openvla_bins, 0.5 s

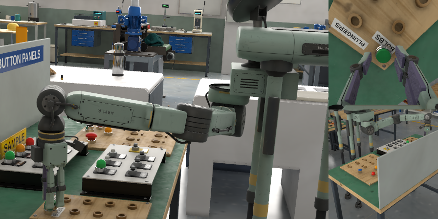R -285 218 1280, -6 98 21, 54 20 -81, 46. Base. Camera 532, 6 -98 -20

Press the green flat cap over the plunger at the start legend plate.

127 135 130 128 128 128 13 128 128 128
